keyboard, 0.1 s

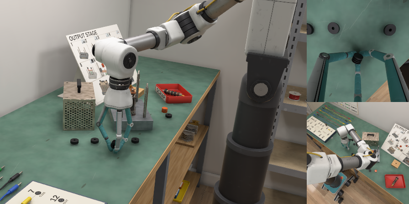R -68 545 991, 0 100 0, 96 0 -30, 7, tips 0 -10 199, 8 5 199, -8 4 199. Base. Camera 560, 3 36 93, 100 -9 0

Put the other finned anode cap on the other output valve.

> z17 thumb 0 -6 0 index 6 3 1 middle -6 4 1
